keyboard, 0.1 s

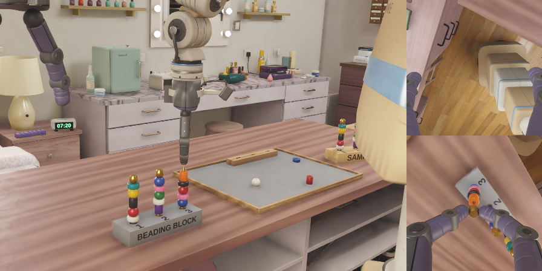R -27 271 898, 0 100 0, 2 0 -100, 11, tips 0 -14 145, 0 13 146. L -191 103 506, 0 100 0, 36 0 93, 126, tips 0 75 146, 0 -74 147. Base. Camera 410, 1 25 97, 100 -4 0

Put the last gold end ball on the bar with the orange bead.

R> f2 x11
